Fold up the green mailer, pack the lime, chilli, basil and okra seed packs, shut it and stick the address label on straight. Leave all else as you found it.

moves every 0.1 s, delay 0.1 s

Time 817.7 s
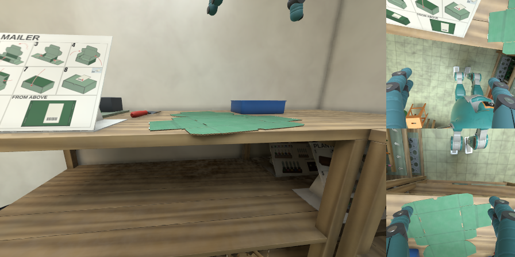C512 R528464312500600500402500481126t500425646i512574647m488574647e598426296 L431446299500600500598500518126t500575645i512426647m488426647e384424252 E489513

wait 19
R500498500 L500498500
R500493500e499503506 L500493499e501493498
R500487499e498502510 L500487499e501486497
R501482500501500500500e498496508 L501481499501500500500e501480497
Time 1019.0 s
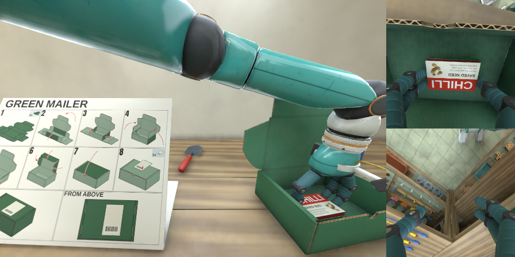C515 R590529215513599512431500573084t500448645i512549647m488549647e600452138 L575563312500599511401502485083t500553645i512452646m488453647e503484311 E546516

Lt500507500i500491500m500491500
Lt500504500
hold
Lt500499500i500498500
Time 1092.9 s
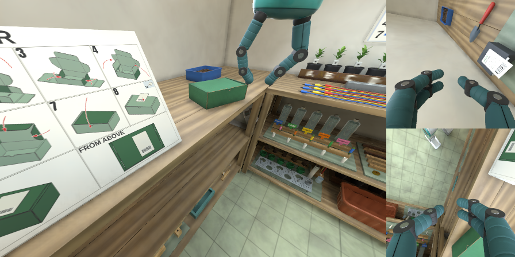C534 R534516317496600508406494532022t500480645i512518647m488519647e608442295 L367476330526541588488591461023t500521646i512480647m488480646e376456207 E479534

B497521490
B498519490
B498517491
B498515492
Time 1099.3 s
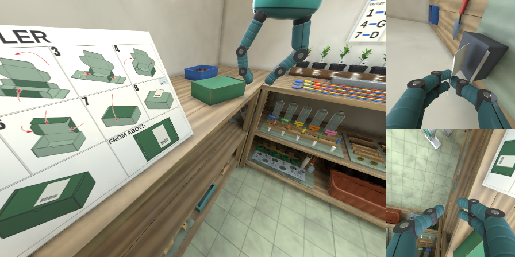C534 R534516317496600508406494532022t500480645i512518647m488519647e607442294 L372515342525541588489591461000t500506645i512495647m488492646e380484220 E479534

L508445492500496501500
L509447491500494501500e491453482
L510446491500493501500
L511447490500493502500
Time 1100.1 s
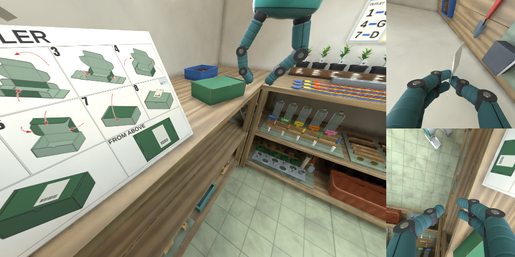C534 R534516317497600508406494532022t500480645i512518647m488519647e607442294 L383471333509540591491591460000t500506645i512495647m488492646e376447206 E479534

L538485485499494501500
L544489483500494501500
L550493482500493501500e503491500
L551495481500492501500
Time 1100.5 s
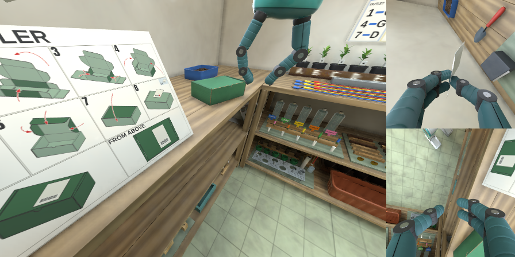C534 R534516317497600508406494532022t500480645i512518647m488519647e607442294 L398465326501541591492591459000t500506645i512495647m488492646e377439201 E479534

L552494481501493502500
L552495481501493502500
L552496482500493501500
L552498482500493501500
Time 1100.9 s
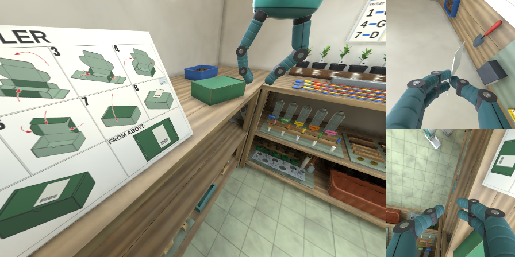C534 R534516317497600508406494532022t500480645i512518647m488519647e607442294 L423463317489540591495591460000t500506645i512495647m488492646e379436206 E479534

L552501484500493502500e524486543
L553507486500493502500e531486550
L553512489500493502500t500491496m500508496e539489555
L551518492500492502500e546495558
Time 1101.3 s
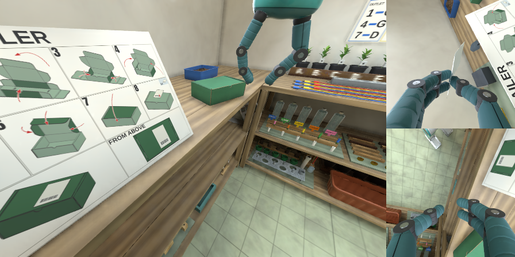C534 R534516317497600508406494532022t500480645i512518647m488519647e607442294 L446464310479539590497591459000t500506645i512495647m488492646e389430224 E479534

L549521496500492502500e553500556
L548527499500493502500e557507553
L538523500500495502500e548509539
L519513500500497501500e526506519
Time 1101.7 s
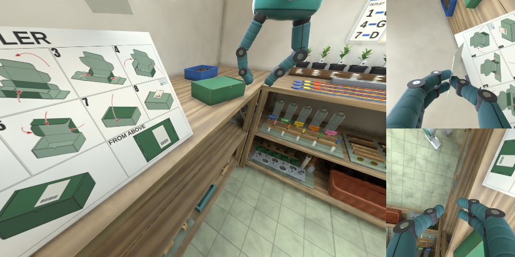C534 R534516317497600508406494532022t500480645i512518647m488519647e607442293 L467474308469538587499591459000t500506645i512494647m488492646e411430248 E479534

hold
hold
L500501500
hold
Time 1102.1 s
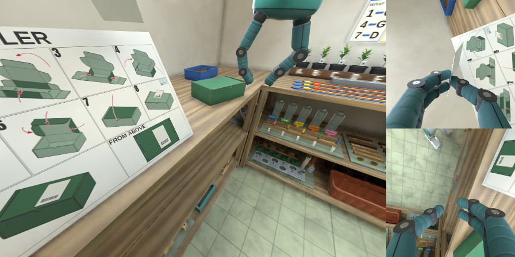C534 R534516317497600508406494532022t500480645i512518647m488519647e607442294 L469476308467538586499591459000t500506645i512494647m488492646e418432253 E479534

B500499501
B500497502
B501495502
B501493503
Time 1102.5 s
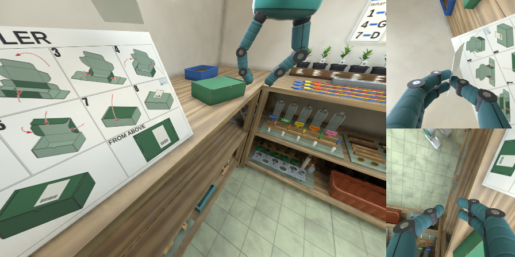C534 R534516317497600508406494532022t500480645i512518647m488519647e607442293 L470476308467538586499591459000t500506645i512494647m488492646e417432253 E479534

B501491504
L500500500 B501489505
B502487506
B502486507
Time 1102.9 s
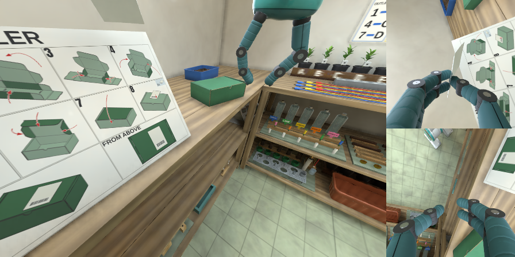C534 R534516317497600508406494532022t500480645i512518647m488519647e607442293 L470476308467538586499591459000t500506645i512494647m488492646e417432253 E479534

B502484508
B503483509
B503481509
B503479510
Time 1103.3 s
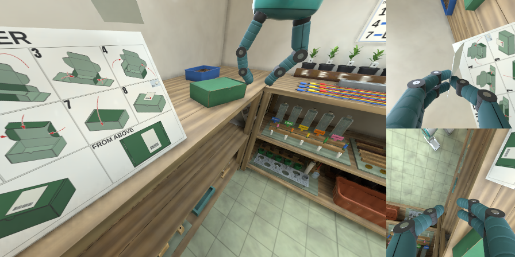C534 R534516317497600508406494532022t500480645i512518647m488519647e607442293 L470476308467538586499591459000t500506645i512494647m488492646e417432253 E479534

B503478511
B503476512
B504475512
B504473513
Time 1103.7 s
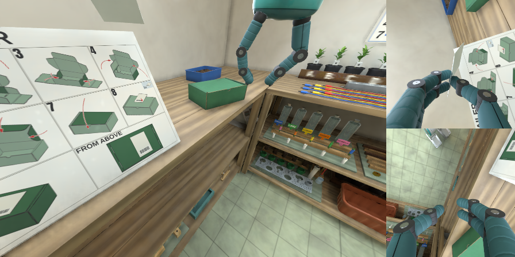C534 R534516317497600508406494532022t500480645i512518647m488519647e607442292 L470476308467538586499591459000t500506645i512494647m488492646e416432253 E479534

B504472514
B504471514
B505470515
B505468516
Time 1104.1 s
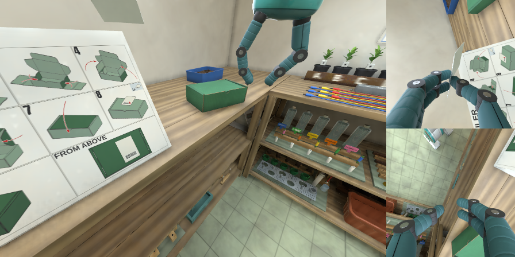C534 R534516317497600508406494532022t500480645i512518647m488519647e606442292 L470476308467538586499591459000t500506645i512494647m488492646e416432253 E479534

B505467516
B505466516
B505465517
B505464518
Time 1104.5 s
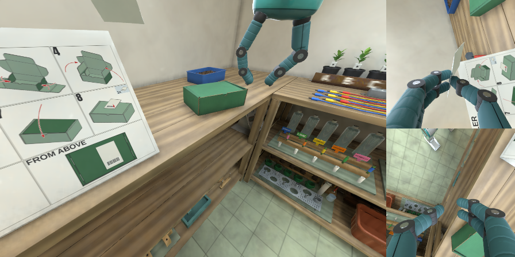C534 R534516317497600508406494532022t500480645i512518647m488519647e606442292 L470476308467538586499591459000t500506645i512494647m488492646e416432252 E479534

B505463518
B506463518
B506462519
B506461520
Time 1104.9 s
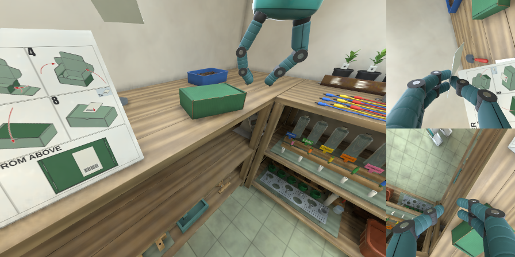C534 R534516317497600508406494532022t500480645i512518647m488519647e606442292 L470476308467538586499591459000t500506645i512494647m488492646e416432252 E479534

B506461519
B506460519
B506459520
B506459520
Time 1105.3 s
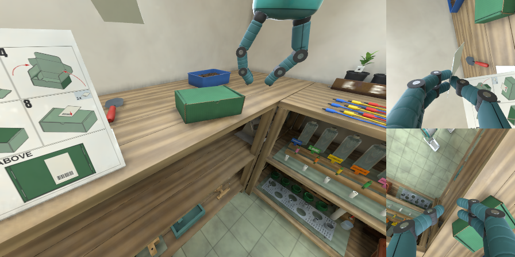C534 R534516317497600508406494532022t500480645i512518647m488519647e606442292 L470476308467538586499591459000t500506645i512494647m488492646e416432252 E479534

B506460520
B506459520
B506459520
B506459520
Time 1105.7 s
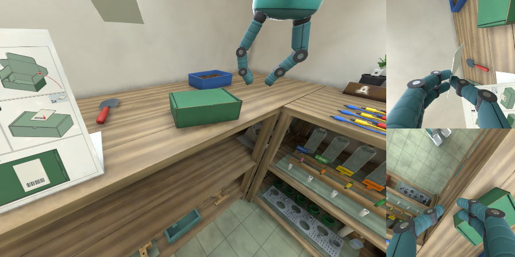C534 R534516317497600508406494532022t500480645i512518647m488519647e606442292 L470476308467538586499591459000t500506645i512494647m488492646e416432252 E479534

B506459520
B506459520
B507459520
B507460520
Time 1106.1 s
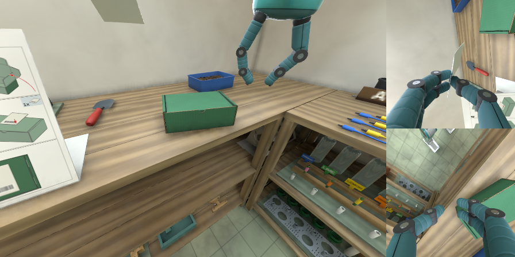C534 R534516317497600508406494532022t500480645i512518647m488519647e607442294 L470476308467538586499591459000t500506645i512494647m488492646e417432253 E479534

B506460520
B506460519
B506461519
B505462519
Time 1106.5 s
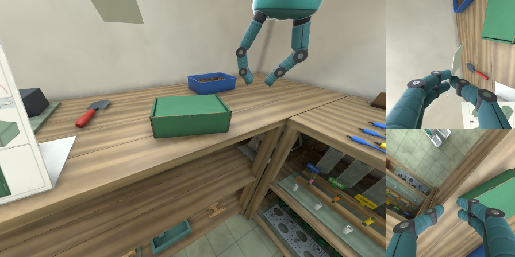C534 R534516317497600508406494532022t500480645i512518647m488519647e606442292 L470476308467538586499591459000t500506645i512494647m488492646e416432252 E479534

B505463519
B506463518
B506464517
B505465517
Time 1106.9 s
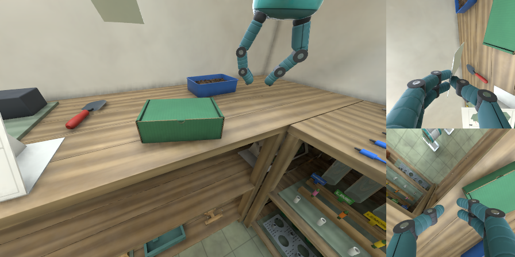C534 R534516317497600508406494532022t500480645i512518647m488519647e606442292 L470476308467538586499591459000t500506645i512494647m488492646e416432252 E479534

B505466517
B505467516
B504468515
B504470515
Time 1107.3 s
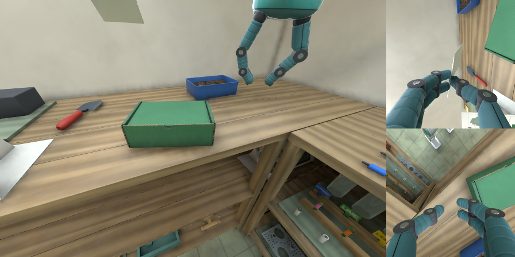C534 R534516317497600508406494532022t500480645i512518647m488519647e606442292 L470476308467538586499591459000t500506645i512494647m488492646e416432253 E479534

B504471515
B504472514
B504473513
B504475512
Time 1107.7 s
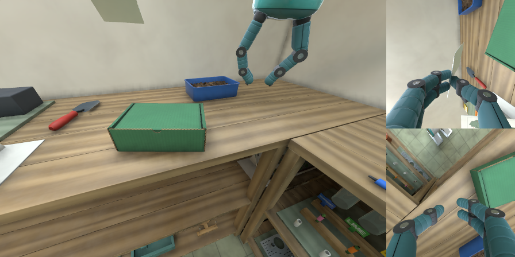C534 R534516317497600508406494532022t500480645i512518647m488519647e606442292 L470476308467538586499591459000t500506645i512494647m488492646e416432252 E479534

B504476511
B503477511
B503479510
B503481510
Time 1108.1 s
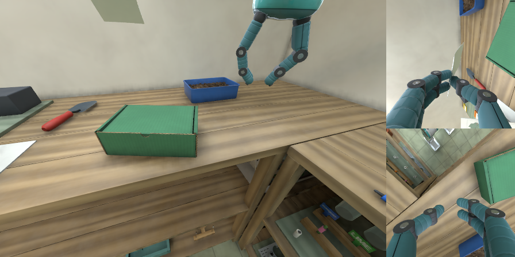C534 R534516317497600508406494532022t500480645i512518647m488519647e607442292 L470476308467538586499591459000t500506645i512494647m488492646e417432253 E479534

B502483509
B502485508
Lt500492496i500510495 B502486506
B502487506
